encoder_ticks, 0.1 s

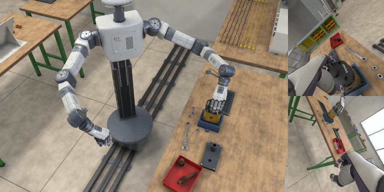R joints 80 34 -70 46 106 -69 -77, 734 -273 217, 24 -4 -97, 24 97 2, 14, tips 15 27 125, 15 68 126, 7 44 74, -10 41 66, -21 39 60. L joints 58 53 -42 64 88 -72 -42, 646 425 187, 0 0 -100, -76 66 0, 75, tips 15 -3 125, 21 -93 126, 4 -94 126, -12 -94 121, -27 -89 109. Torso joints 816. Base. Camera 1518 -255 1372, -66 18 -73, 29 96 -3
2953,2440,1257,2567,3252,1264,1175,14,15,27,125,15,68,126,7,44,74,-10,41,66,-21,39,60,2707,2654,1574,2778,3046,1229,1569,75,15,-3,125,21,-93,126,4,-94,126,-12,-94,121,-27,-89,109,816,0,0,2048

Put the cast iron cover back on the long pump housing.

2952,2444,1257,2573,3252,1265,1176,13,15,27,125,15,68,126,7,44,73,-10,41,65,-21,39,60,2702,2658,1575,2787,3046,1232,1573,60,17,-55,113,20,-63,124,5,-79,125,-12,-87,122,-27,-91,109,816,0,0,2048
